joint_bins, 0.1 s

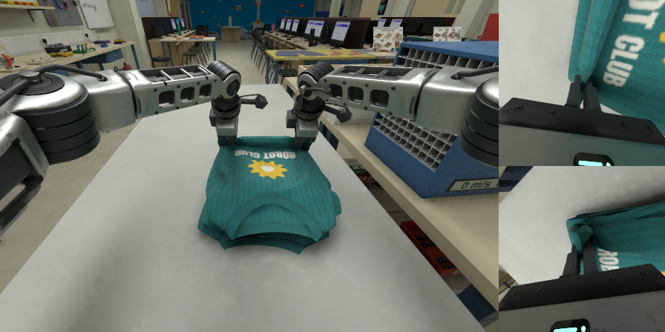R joints 102 12 -110 51 -86 64 130, 673 -110 882, 43 0 -90, -90 -1 -43, 7. L joints 99 8 -104 48 88 -67 -47, 672 83 882, 43 0 -90, -90 -1 -43, 7. Torso joints 289. Base. Head 3 35. Camera 128 4 1178, 81 4 -58, 5 -100 0

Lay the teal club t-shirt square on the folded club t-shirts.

126 126 128 122 129 128 125 13 126 126 128 122 128 129 125 13 128 128 128 128 128 128
